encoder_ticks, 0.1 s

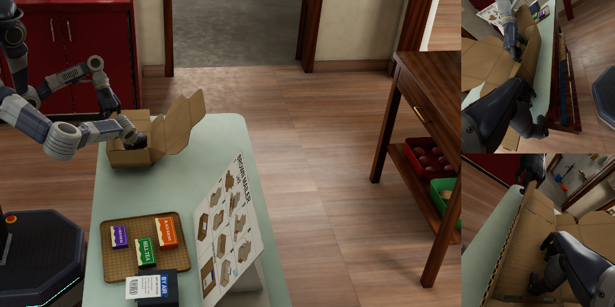R joints 30 72 -111 75 103 -34 -42, 497 -32 742, 1 1 -100, 26 96 1, 34, tips 16 13 109, 15 80 110, 6 43 74, -10 40 66, -22 39 59. L joints 34 7 -14 98 42 -99 -72, 391 198 743, -4 -6 -100, -46 88 -4, 26, tips 16 -19 106, 17 -75 107, 6 -43 74, -10 -40 66, -21 -39 59. Torso joints 529. Base. Camera 598 -1757 2054, 12 79 -60, 99 -13 4
2394,2870,789,2899,3221,1662,1569,34,16,13,109,15,80,110,6,43,74,-10,40,66,-22,39,59,2434,2126,1890,3160,2521,922,1224,26,16,-19,106,17,-75,107,6,-43,74,-10,-40,66,-21,-39,59,529,0,0,2048

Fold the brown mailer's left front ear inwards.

2390,2856,787,2883,3223,1661,1556,40,18,10,112,14,88,113,6,43,75,-10,40,66,-21,39,59,2406,2197,1876,3084,2541,939,1221,26,16,-19,106,16,-75,107,6,-43,74,-10,-40,66,-21,-39,59,529,0,0,2048
